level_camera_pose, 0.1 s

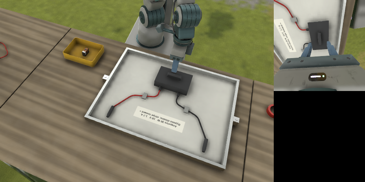R 170 660 615, 0 100 0, 37 0 93, 52. Camera 782, 1 81 59, 100 -2 0
R542665404500600500537500593052

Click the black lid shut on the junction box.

R542659404500600500537500593052
